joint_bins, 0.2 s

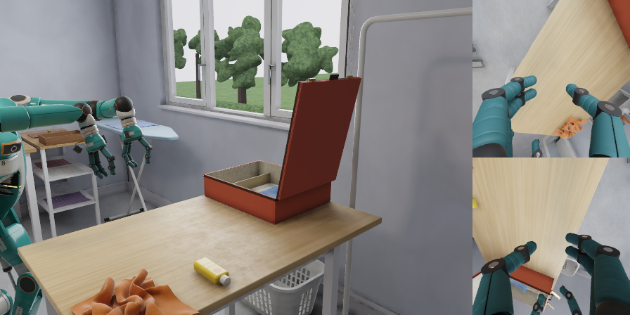R joints 98 29 -76 76 -103 80 90, 571 7 219, 33 1 -94, -88 37 -31, 45, tips 0 -32 145, 12 30 147, -12 30 146. L joints 84 42 -56 69 -105 83 40, 633 149 224, 29 -11 -95, 96 -1 29, 46, tips 0 32 145, 12 -30 146, -12 -31 146. Torso joints 487. Base. Camera 1358 -1238 624, -22 94 -25, 97 23 -1

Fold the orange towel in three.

128 128 128 129 128 128 129 91 128 128 128 128 128 128 128 128 128 128 129 128 129 128 128 129 93 128 128 128 128 128 128 128 128 128 128 124 116 132
